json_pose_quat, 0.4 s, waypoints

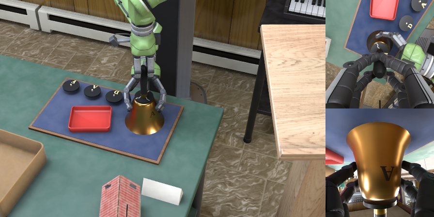R 596 -77 72, 81 -5 -58, 6 100 0, 79, tips 18 -48 146, 18 47 146, -18 40 146, -18 -41 146. L 596 -77 210, 0 0 -100, -100 -10 0, 0, tips 19 4 146, 18 -6 147, -18 -5 146, -18 4 146. Base. Camera 1614 -53 1065, -71 2 -70, 2 100 1
{"right": {"position": [0.596, -0.077, 0.072], "rotation": [0.458, 0.027, 0.888, -0.013], "gripper": 0.079, "thumb": [0.018, -0.048, 0.146], "index": [0.018, 0.047, 0.146], "middle": [-0.018, 0.040, 0.146], "ring": [-0.018, -0.041, 0.146]}, "left": {"position": [0.596, -0.077, 0.210], "rotation": [0.000, 0.741, -0.672, 0.001], "gripper": 0.000, "thumb": [0.019, 0.004, 0.146], "index": [0.018, -0.006, 0.147], "middle": [-0.018, -0.005, 0.146], "ring": [-0.018, 0.004, 0.146]}, "base": [0.000, 0.000, 0.000]}

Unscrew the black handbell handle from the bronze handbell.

{"right": {"position": [0.597, -0.077, 0.071], "rotation": [0.460, 0.027, 0.887, -0.014], "gripper": 0.065, "thumb": [0.018, -0.026, 0.144], "index": [0.018, 0.010, 0.140], "middle": [-0.018, 0.008, 0.138], "ring": [-0.018, -0.007, 0.138]}, "left": {"rotation": [0.000, 0.632, -0.775, 0.000], "gripper": 0.011, "thumb": [0.019, 0.014, 0.147], "index": [0.018, -0.014, 0.147], "middle": [-0.018, -0.015, 0.146], "ring": [-0.018, 0.014, 0.146]}}
